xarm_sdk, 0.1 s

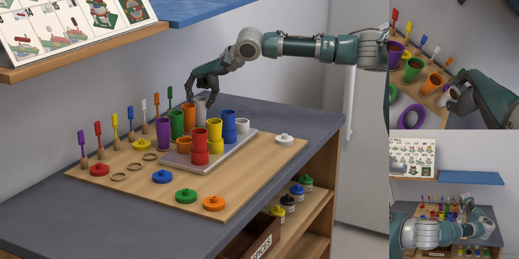R 691 -325 84, 18 1 -98, 98 6 18, 32, tips 15 24 124, 24 71 125, 6 72 125, -10 40 63, -21 40 57. Base. Camera -54 961 613, 47 -79 -38, -86 -50 -2
arm.set_servo_cartesian([690.6, -325.2, 83.6, 169.6, 0.1, 93.5])
arm.set_gripper_position(287)
arm.move_thumb(15.2, 23.6, 124.3)
arm.move_index(23.7, 70.6, 125.3)
arm.move_middle(5.9, 71.5, 125.0)
arm.move_ring(-9.9, 40.3, 63.4)
arm.move_little(-21.0, 39.7, 57.3)
base.move(0.0, 0.0, 0.0)

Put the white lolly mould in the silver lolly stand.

arm.set_servo_cartesian([690.6, -325.1, 84.0, 169.5, 0.1, 93.5])
arm.set_gripper_position(154)
arm.move_thumb(16.0, 37.0, 121.4)
arm.move_index(22.7, 62.7, 123.4)
arm.move_middle(6.5, 62.6, 123.1)
arm.move_ring(-9.9, 40.3, 61.2)
arm.move_little(-20.5, 39.9, 56.1)
base.move(0.1, 0.1, 0.0)
